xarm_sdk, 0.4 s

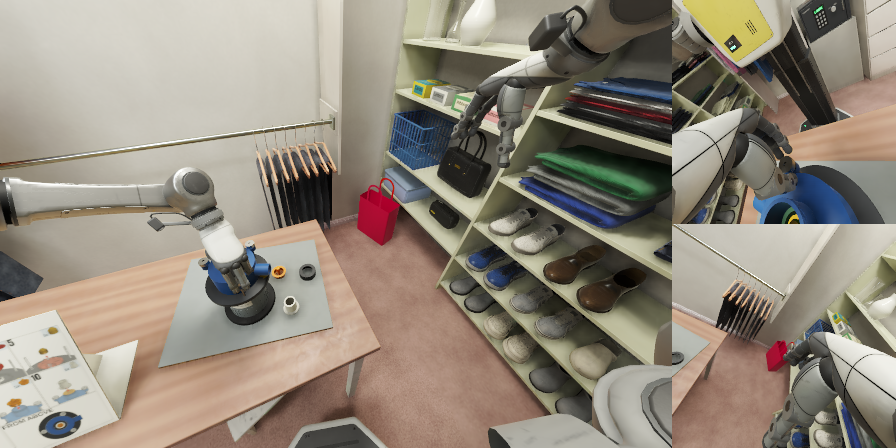R 499 -324 527, 0 0 -100, 100 0 0, 104, tips 9 -10 133, 25 112 135, 7 113 135, -11 113 131. L 476 190 229, 0 0 -100, 81 59 0, 29, tips 15 -28 134, 26 -73 136, 7 -73 136, -11 -43 71. Base. Camera 138 -12 700, 73 -10 -68, -13 -99 0
right.set_servo_cartesian([499.4, -323.8, 527.0, -179.8, -0.1, 90.0])
right.set_gripper_position(850)
right.move_thumb(8.8, -10.0, 133.1)
right.move_index(24.9, 112.2, 134.9)
right.move_middle(6.5, 112.7, 135.3)
right.move_ring(-11.4, 113.1, 131.3)
left.set_servo_cartesian([475.7, 189.8, 228.6, 180.0, 0.0, 126.3])
left.set_gripper_position(240)
left.move_thumb(14.8, -27.7, 133.8)
left.move_index(25.8, -73.0, 135.8)
left.move_middle(7.3, -73.4, 135.7)
left.move_ring(-10.7, -43.0, 71.1)
base.move(0.0, 0.0, 0.0)

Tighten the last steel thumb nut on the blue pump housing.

right.set_servo_cartesian([499.0, -323.5, 527.3, -179.9, -0.1, 90.0])
left.set_servo_cartesian([476.5, 190.5, 228.2, 180.1, -0.1, 111.2])
left.set_gripper_position(124)
left.move_thumb(16.2, -35.6, 134.6)
left.move_index(25.8, -63.9, 134.8)
left.move_middle(7.3, -68.3, 135.9)
left.move_ring(-10.6, -43.0, 71.2)
